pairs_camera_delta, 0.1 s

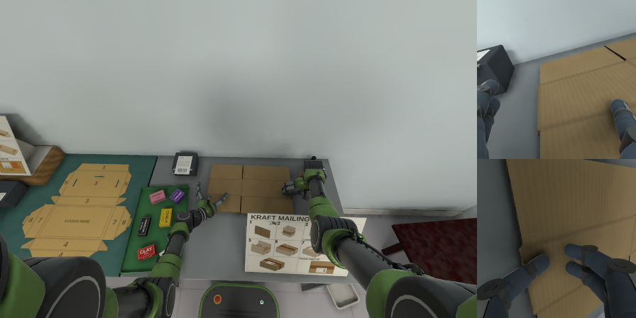R 246 170 1041, -53 47 71, -85 -35 -40, 17, tips 0 -16 145, 12 17 147, -12 17 147. L -132 159 1040, 12 -58 81, 93 34 11, 126, tips 0 74 146, 12 -74 147, -12 -74 147. Base. Camera 977, 0 -59 -81

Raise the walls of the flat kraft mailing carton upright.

R: position x=+28 y=+3 z=+1 rotation rx=-0.5 ry=-0.8 rz=-1.1 grip=+8 thumb thumb_x=+0 thumb_y=-7 thumb_z=+2 index index_x=+0 index_y=+0 index_z=+0 middle middle_x=+0 middle_y=+0 middle_z=+0 | L: position x=+29 y=+8 z=-2 rotation rx=-0.1 ry=-0.1 rz=+1.0 thumb thumb_x=+0 thumb_y=+7 thumb_z=-3 | base forward=+0 left=+0 turn_left=+0.0
